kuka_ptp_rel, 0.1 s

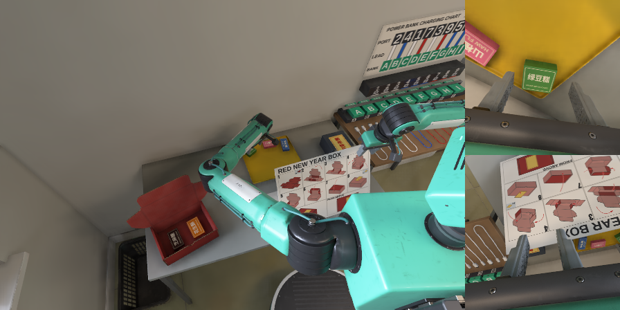R joints 94 27 -78 127 88 -99 91, 432 -46 1146, 22 3 -98, -15 99 0, 37. L joints 67 41 -79 77 61 -79 80, 708 333 876, 17 16 -97, -68 74 0, 74. Torso joints 702. Base. Camera -135 406 1872, 63 3 -78, -2 -100 -5

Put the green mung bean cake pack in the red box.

L: PTP_REL {A1 -0.13, A2 -0.24, A3 -0.01, A4 -0.69, A5 -0.05, A6 0.34, A7 -0.36}
